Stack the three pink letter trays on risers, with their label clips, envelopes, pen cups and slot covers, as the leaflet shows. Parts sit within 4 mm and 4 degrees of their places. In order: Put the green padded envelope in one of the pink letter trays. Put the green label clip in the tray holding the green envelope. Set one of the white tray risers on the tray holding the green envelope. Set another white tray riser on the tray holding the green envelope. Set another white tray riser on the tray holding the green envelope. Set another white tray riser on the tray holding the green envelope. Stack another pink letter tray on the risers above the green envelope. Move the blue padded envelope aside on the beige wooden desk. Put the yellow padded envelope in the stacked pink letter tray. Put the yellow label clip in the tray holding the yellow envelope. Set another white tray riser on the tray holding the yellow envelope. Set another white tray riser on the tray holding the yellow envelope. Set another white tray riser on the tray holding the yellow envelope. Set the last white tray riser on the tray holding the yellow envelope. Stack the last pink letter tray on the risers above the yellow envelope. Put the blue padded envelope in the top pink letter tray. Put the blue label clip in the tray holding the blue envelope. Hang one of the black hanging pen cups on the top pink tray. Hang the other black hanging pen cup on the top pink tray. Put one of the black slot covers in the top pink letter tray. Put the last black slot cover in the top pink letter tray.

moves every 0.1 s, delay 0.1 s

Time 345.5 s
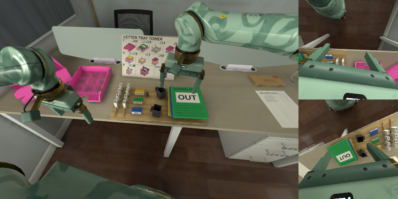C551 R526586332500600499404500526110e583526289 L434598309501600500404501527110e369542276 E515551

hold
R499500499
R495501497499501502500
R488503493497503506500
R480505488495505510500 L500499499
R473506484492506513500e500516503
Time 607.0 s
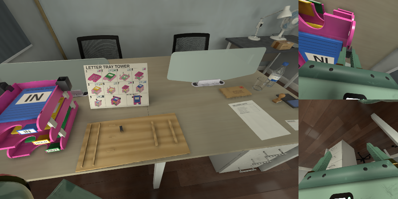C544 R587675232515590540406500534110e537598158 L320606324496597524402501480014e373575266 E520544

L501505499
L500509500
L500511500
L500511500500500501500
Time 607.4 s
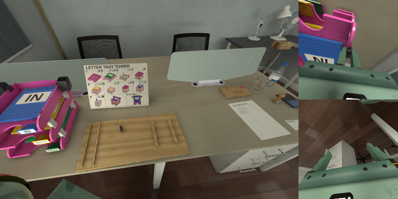C544 R587675232515590540406500534110e537598158 L321607324496597524402501480014e374576265 E520544

hold
L500502500
hold
hold
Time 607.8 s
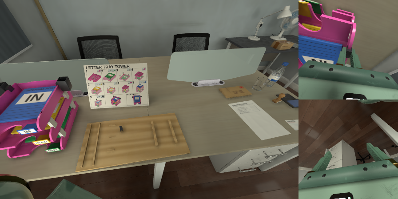C544 R587675232515590540406500534110e537598158 L321610324495597524402500481014e374578265 E520544

hold
L500502500500499500514
hold
L500501500500500500500
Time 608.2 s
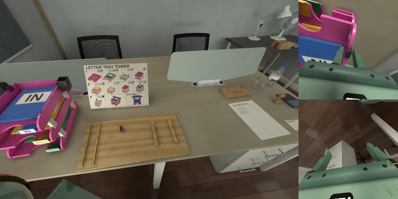C544 R587675232515590540406500534110e537598158 L321611324495597524402500480028e374578265 E520544

hold
L501490499
L501475499
L509467501
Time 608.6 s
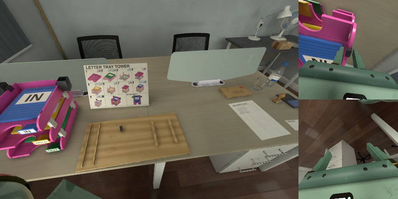C544 R587675232515590540406500534110e537598158 L321608324495597524402500480028e374577265 E520544

L524469504501499500500
L537480507502498500500
L548493509503498500500
L554502510503498500500
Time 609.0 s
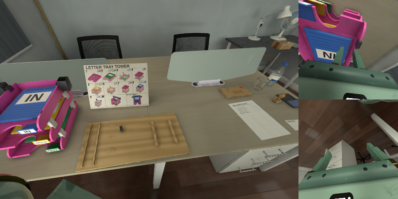C544 R587675232515591540406500534110e537598158 L329597326494596526402499478028e373576262 E520544

L556504510503498499500e505513486
L555504510503499499500e504509490
L555504510503499499500e503506492
L555504509503498499500e502503495
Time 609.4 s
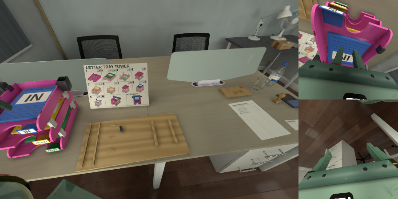C544 R587675232515591540406500534110e537598158 L355597331491595530403499474028e375582256 E520544

L554503509503498499500e500500499
L555503509503498499500e499497503
L555504509503498499500e498495507
L553508509503498500500e498495510
